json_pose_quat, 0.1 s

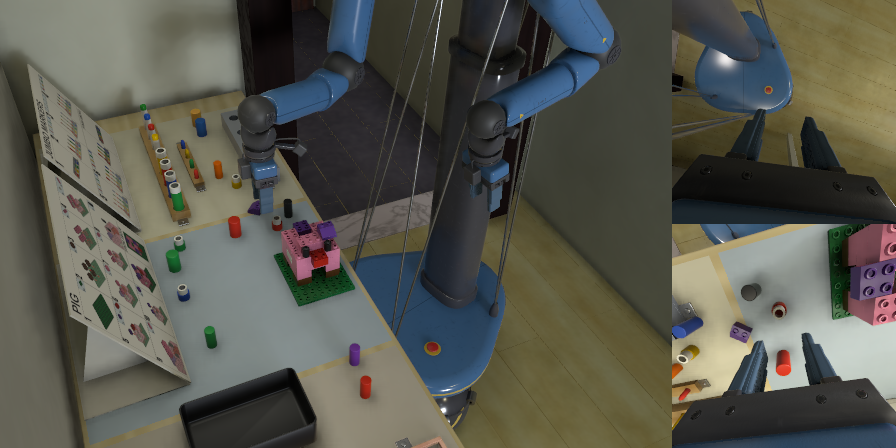R 457 -90 92, 2 1 -100, 29 96 2, 45. L 74 217 108, -19 1 -98, 9 100 -1, 46. Base. Camera 1037 928 1056, -46 -59 -67, -79 61 0
{"right": {"position": [0.457, -0.090, 0.092], "rotation": [0.009, 0.147, 0.989, 0.007], "gripper": 0.045}, "left": {"position": [0.074, 0.217, 0.108], "rotation": [0.095, -0.043, -0.994, -0.001], "gripper": 0.046}, "base": [0.000, 0.000, 0.000]}

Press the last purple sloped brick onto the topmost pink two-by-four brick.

{"right": {"position": [0.452, -0.107, 0.084], "rotation": [0.009, 0.224, 0.975, 0.006]}, "left": {"position": [0.073, 0.217, 0.108]}}
